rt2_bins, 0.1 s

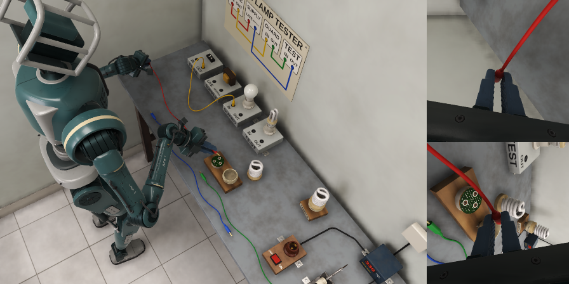R 440 -250 126, 69 -36 -63, 68 2 73, 11. L 433 307 102, 65 43 -62, -64 -13 -76, 11. Base. Camera -22 -923 1459, 31 44 -84, 85 -52 4

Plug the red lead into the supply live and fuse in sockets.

0 129 129 131 141 122 125 255 128 126 132 117 120 131 254 128 128 128
